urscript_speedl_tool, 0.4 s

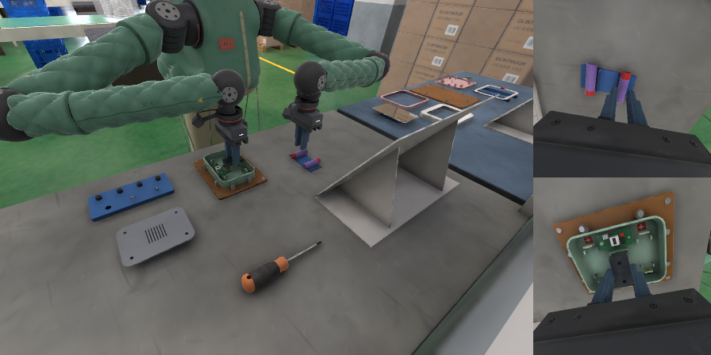R -90 424 598, 0 100 0, -55 0 83, 29. L 124 421 680, 0 100 0, -55 0 83, 17. Camera 473, 2 64 77, 100 -3 0

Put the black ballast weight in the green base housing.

speedl(in_tool([0.001, 0.001, 0.009, 0.00, 0.00, 0.00]), a=5) # right
rq_move(210) # right
speedl(in_tool([0.001, 0.000, 0.000, 0.00, 0.00, 0.00]), a=5) # left
rq_move(215) # left
